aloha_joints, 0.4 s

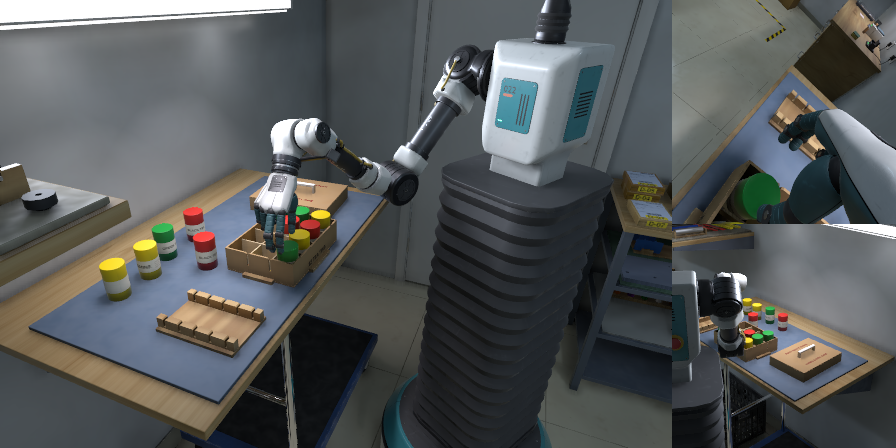R joints 32 5 97 27 -98 -27, 553 -195 127, -1 0 -100, 79 61 0, 71, tips 15 3 124, 24 90 125, 6 90 125, -10 40 66, -21 39 59. Torso joints 446. Base. Camera 962 550 603, -53 -71 -46, -81 59 1
[0.564, 0.093, 1.700, 0.474, -1.711, -0.479, 0.74, 0.015, 0.003, 0.124, 0.024, 0.090, 0.125, 0.006, 0.090, 0.125, -0.010, 0.040, 0.066, -0.021, 0.039, 0.059, 0.446, 0.000, 0.000, 0.000]

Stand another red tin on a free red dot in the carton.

[0.566, 0.083, 1.698, 0.461, -1.713, -0.481, 0.74, 0.015, 0.004, 0.124, 0.024, 0.090, 0.125, 0.006, 0.090, 0.125, -0.010, 0.040, 0.066, -0.021, 0.039, 0.059, 0.446, 0.016, 0.017, -0.039]
